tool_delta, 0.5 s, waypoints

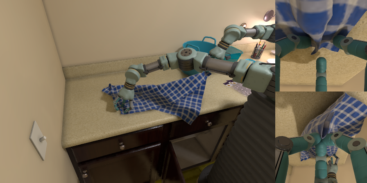R 433 485 906, -40 91 -7, -29 -20 -93, 0, tips 0 -9 144, 6 6 144, -4 2 143. L -91 656 725, -31 94 -14, 77 17 -61, 37, tips 0 29 145, 22 -13 144, -22 -13 144. Camera 674, 0 59 81, 100 -1 0

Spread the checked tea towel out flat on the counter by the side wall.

R500500500500500500511t500517490i480487484m519489485 L504502500500500500482t500493500i492505499m510505498
